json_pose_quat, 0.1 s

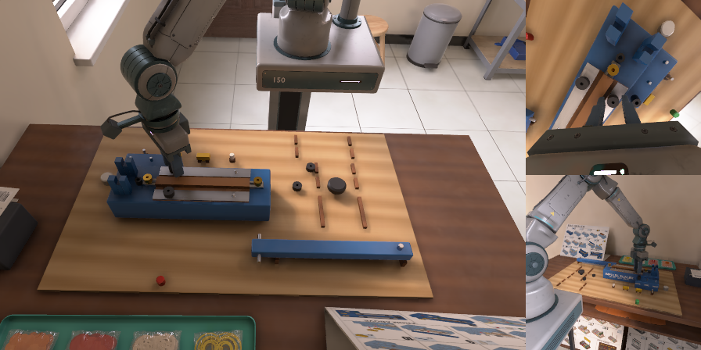R 506 -300 96, 0 0 -100, -79 -61 0, 30. Base. Camera 978 -125 646, -63 2 -77, 0 100 3
{"arm": {"position": [0.506, -0.300, 0.096], "rotation": [0.001, 0.897, -0.442, 0.002], "gripper": 0.030}, "base": [0.000, 0.000, 0.000]}

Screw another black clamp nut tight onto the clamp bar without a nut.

{"arm": {"position": [0.507, -0.300, 0.097], "rotation": [0.000, 0.978, -0.208, 0.002]}}
